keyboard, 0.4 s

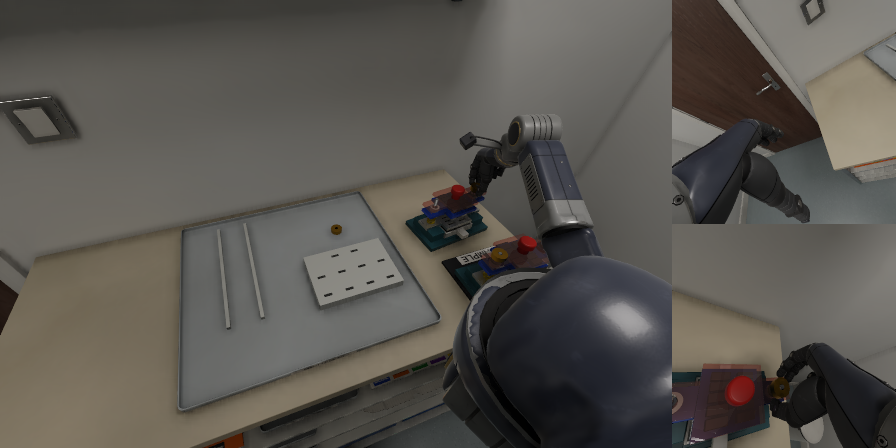R 363 478 633, 0 100 0, 15 0 99, 32, tips 15 24 124, 24 70 125, 7 71 125, -10 40 66, -21 39 60. L -562 256 -60, 0 100 0, 56 0 -83, 96, tips 15 12 123, 21 -106 124, 4 -106 125, -13 -107 122, -28 -104 102. Base. Head -34 44. Camera 602, 0 70 72, 100 0 0

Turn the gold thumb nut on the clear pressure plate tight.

R> x24 thumb 2 24 -8 index -1 -13 -3 middle -1 -12 -4 ring 0 1 -2 little 0 0 -2
